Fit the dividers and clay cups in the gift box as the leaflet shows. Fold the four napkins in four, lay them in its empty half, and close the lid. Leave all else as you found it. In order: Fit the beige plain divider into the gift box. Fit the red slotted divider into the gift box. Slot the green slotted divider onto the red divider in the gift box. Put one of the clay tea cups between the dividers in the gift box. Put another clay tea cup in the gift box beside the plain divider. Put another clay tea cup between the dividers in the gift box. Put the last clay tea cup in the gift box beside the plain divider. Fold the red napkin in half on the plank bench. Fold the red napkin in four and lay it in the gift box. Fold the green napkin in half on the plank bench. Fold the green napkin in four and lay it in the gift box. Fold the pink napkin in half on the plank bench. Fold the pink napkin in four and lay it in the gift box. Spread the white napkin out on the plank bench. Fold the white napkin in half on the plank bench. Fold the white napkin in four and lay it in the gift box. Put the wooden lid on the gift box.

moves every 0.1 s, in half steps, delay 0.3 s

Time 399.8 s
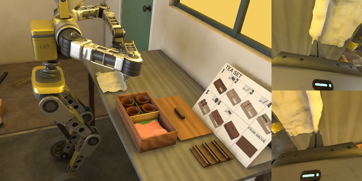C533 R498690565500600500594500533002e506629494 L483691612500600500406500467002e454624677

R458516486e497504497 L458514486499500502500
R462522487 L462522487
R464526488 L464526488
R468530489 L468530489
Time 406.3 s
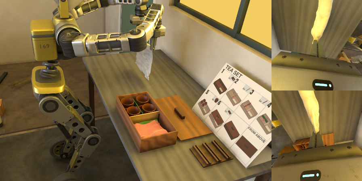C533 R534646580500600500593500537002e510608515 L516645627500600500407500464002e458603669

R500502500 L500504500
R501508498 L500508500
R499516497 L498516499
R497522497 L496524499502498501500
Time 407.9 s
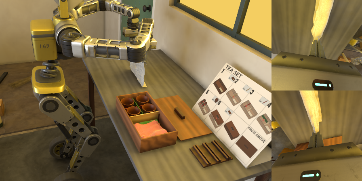C533 R523665575500600500593500536002e509617505 L504665623500600501407501463002e456611675

R465536486 L465534486
R464536488 L465536486
R465534486 L467534486
R465534486 L465534486
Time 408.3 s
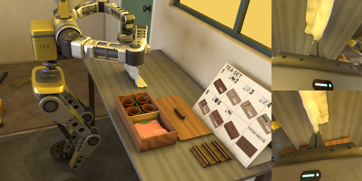C533 R515672572500600500593500536002e508620501 L497673619500600501407500463002e454614677

R465532486 L464532488
R462530487 L462530487
R464528488 L463528485
R465526486 L465528486
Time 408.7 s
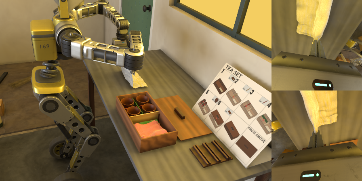C533 R508680569500600500593500536002e507623497 L489680616500600501407500463002e453618678

R463526485 L465526486
R463526485 L463526485
R463528485 L463526485e504506495
R465526486 L465526486e503508497
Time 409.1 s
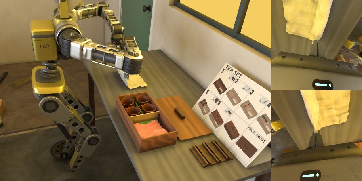C533 R499686566500600500593500536002e506627495 L481687613500600501407500463002e453621679

R469524487 L469524487
R474520491 L472520490
R479514493 L479514493
R489508496 L487508494
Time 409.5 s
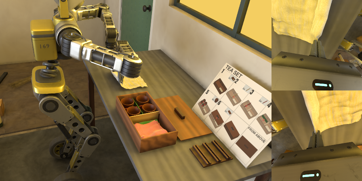C533 R491693563500600500593500536002e505630492 L472693610500600500407500463002e453625678

R494504498 L494504498
hold
hold
hold
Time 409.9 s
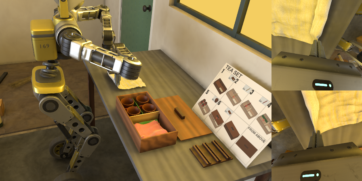C533 R488695562500600500593500536002e504632492 L469695609500600500407500463002e454626678

R504496501 L504496501
R509492503 L509492503
R516486508 L515486505501502498500
R522480510501498498500 L521480507
R528476512 L526478511
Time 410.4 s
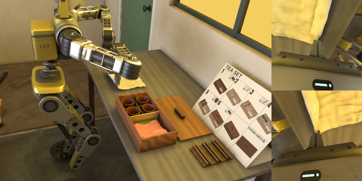C533 R488694562500600500593500536002e504631492 L470694609499600500407500463002e454626678

R533478514 L531478513498500499500
R538482517 L537482515
R540486518 L538488517
R543492517 L540494518
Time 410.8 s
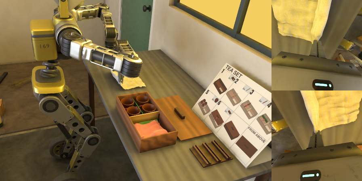C533 R493690564501600500593499537002e505629493 L474690611500600501407500464002e453623678

R543498517 L541498516
R541504516e506494519 L539504516
R541508516 L537510515
R539512516 L535512514
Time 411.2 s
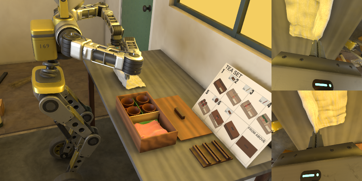C533 R502688568500600500593500537002e506628496 L483688615500600500407500464002e452622679

R535516514 L534514512
R530518512 L530518510e506500494
R526520511 L526520511e507504492
R522518510 L522516510e503504497
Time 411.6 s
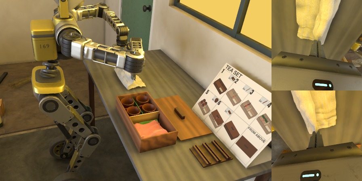C533 R512690572500600500593500537002e508628500 L492690618500600500407500464002e453624678

R518516508 L518514508e504510495
R513512506 L513510506e504508495
R509506503 L508508503
L504504501
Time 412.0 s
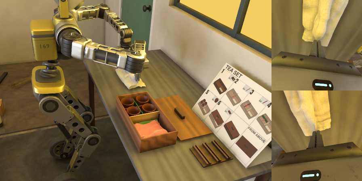C533 R517694574500600500593500537002e508629502 L497694620500600500407500464002e454624677

R502500501
hold
hold
hold
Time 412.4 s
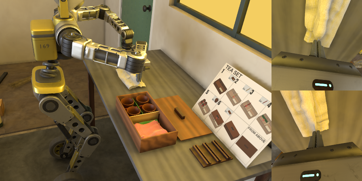C533 R518695574501600500593499537002e508630503 L498695621500600500407500464002e455625677

R500504500 L500502500
R502508501 L502508501
R502514501 L503514503
R503520503499500502500 L503518503
R503522503 L503520503
